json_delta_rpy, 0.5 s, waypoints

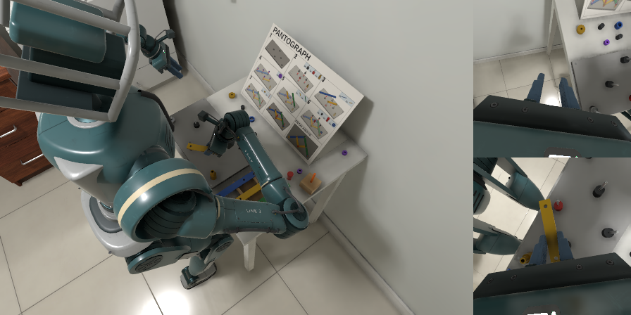R 260 25 74, -33 37 -87, 74 67 0, 21. L 344 370 113, 46 -20 -86, -41 -91 -1, 31. Base. Camera 59 -480 928, 26 43 -87, 82 -57 -4

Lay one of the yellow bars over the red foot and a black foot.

{"right": {"position": {"x": 9.9, "y": 27.9, "z": -7.7}, "rotation": {"roll": -0.1, "pitch": -0.5, "yaw": -0.5}, "grip": 0.13}, "base": {"forward": -0.5, "left": 0.1, "turn_left": 0.0}}
